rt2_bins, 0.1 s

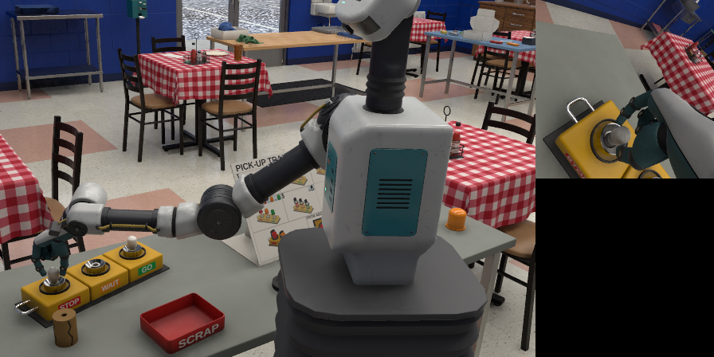R 667 -321 97, 0 0 -100, 93 -37 0, 15, tips 7 27 124, 24 67 125, 6 45 69, -10 41 62, -21 41 56. Base. Camera 265 963 854, -8 -93 -37, -100 7 4

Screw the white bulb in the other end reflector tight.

0 128 128 128 128 128 128 245 130 130 127 127 126 127 128 128 128 128 128 128 128 128 128 128 128 128
